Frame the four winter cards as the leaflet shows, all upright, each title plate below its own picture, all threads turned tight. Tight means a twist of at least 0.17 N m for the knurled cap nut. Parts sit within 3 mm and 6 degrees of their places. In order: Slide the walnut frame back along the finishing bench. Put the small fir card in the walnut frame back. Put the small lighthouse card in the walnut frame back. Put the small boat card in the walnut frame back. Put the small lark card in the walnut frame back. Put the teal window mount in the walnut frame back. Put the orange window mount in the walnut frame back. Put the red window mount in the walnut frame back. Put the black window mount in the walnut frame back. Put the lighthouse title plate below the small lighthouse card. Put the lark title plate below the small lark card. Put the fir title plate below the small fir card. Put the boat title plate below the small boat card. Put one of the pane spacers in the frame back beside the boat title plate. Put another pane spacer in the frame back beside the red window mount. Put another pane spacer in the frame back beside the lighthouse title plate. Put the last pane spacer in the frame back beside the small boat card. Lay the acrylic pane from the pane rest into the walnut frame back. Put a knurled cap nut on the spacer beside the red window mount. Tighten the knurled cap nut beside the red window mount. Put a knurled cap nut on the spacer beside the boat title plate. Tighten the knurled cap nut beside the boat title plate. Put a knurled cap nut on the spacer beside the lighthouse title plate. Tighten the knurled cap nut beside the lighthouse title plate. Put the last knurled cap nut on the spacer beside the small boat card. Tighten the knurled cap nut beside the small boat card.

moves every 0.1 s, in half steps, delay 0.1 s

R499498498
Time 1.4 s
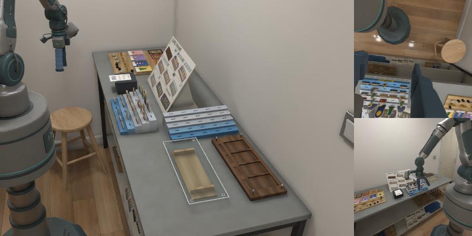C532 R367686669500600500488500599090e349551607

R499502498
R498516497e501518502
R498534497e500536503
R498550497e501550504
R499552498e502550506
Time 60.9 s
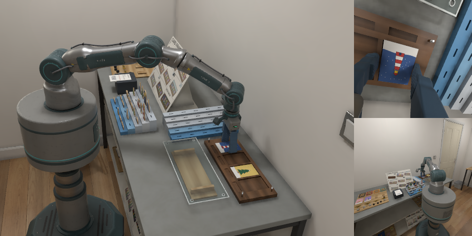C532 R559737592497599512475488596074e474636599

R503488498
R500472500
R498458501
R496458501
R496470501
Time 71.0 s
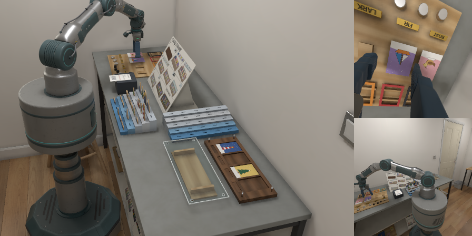C532 R438729828496599517477483596077e407630735

R496510508
R500504503
hold
hold
hold
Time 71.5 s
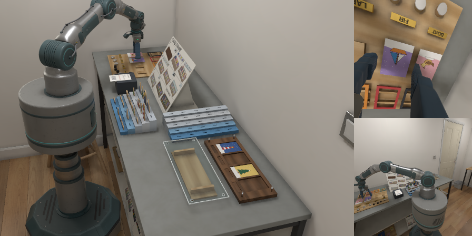C532 R438731829496598517477482596077e407633736

R498496497
hold
R496496495
R497496492
hold
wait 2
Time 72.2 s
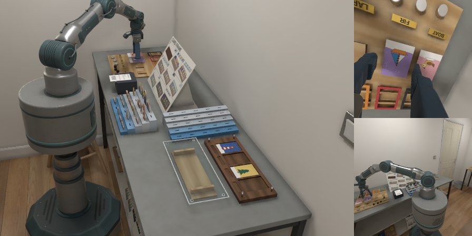C532 R438730829496598517477482596077e407632735

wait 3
R498510497
R499522496502498499500
R499530496
R499524496
R498520497501500502500
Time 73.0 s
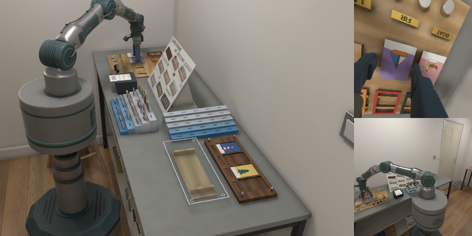C532 R438735829496598518476482595077e407634736

R498514497
R499508496
R499504496
R499500496
hold
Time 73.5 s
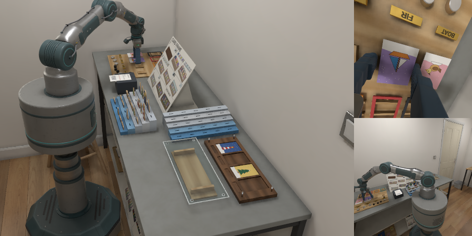C532 R438739828495598518476481595077e408636736

R498496497500500500492
hold
hold
hold
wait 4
R498482497
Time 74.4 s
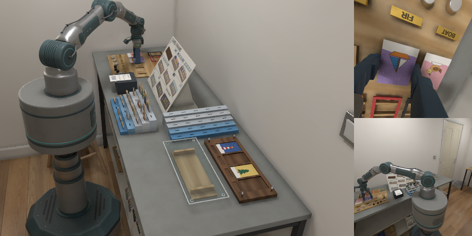C532 R438739828495598518476481595071e408636736

R498466497
R499458498
R499464498
R499476498
R499482498
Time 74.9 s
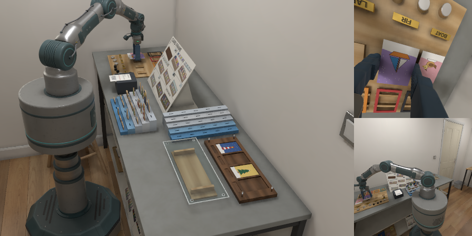C532 R438732828495598518476481595071e407632735

hold
hold
hold
R494474489
R491448479
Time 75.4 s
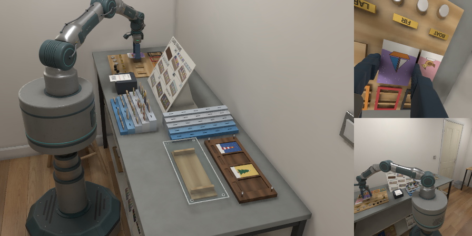C532 R438731828495598518476481595071e407631735

R485416464
R478406449
R472400436
R468404431
R471412439
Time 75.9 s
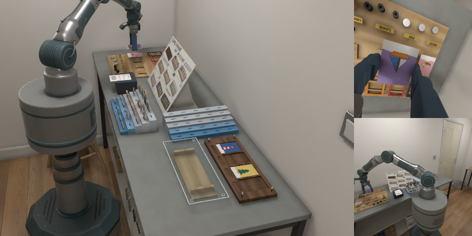C532 R434710817495598519476481595071e403610726

R478422451
R485444464
R487462473
R490484480
R491492484
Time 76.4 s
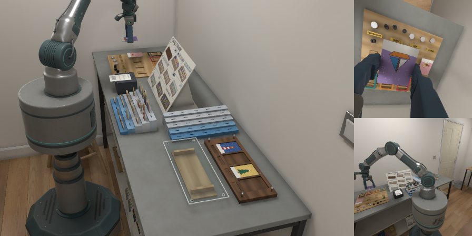C532 R429696807495598519476481595071e399594715

hold
R498496494
hold
hold
hold
B500498500
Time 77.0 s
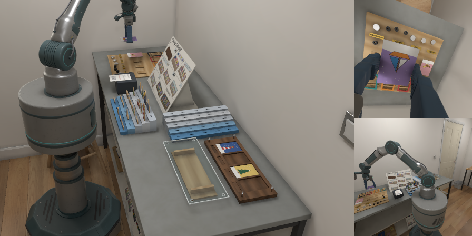C532 R429696806495598518476481595071e398593714

B501491500
R498496497 B503480500
B505468500
B507457500
B508448500
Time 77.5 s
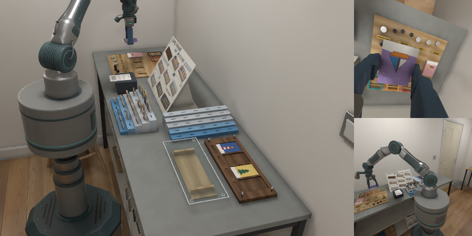C532 R431696797495598518476481595071e400593707

B509441500
B510435500
B511431500
B511429499
B511428499
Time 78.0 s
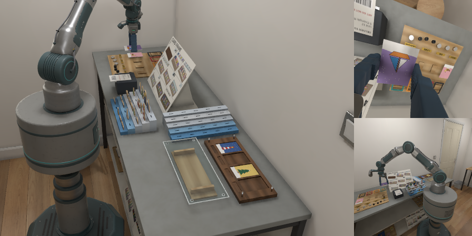C532 R440696766495598518476481595071e408593678

B511430500
B510433500
B509439500
B508446500
B507455500
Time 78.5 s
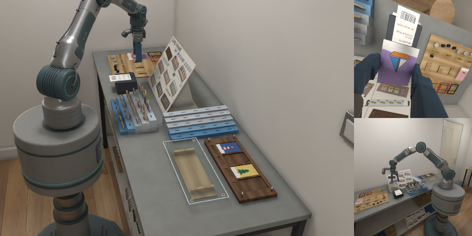C532 R449696734495598518476481595071e417593645

B506464500
B504475500
B502487500
hold
hold
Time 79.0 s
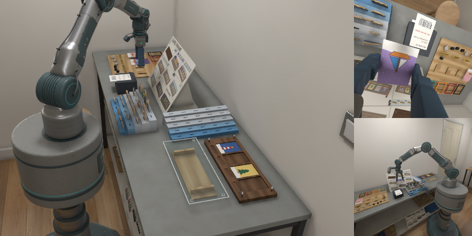C532 R453696720495598518476481595071e422593629

hold
hold
hold
hold
R499494496
R505482481
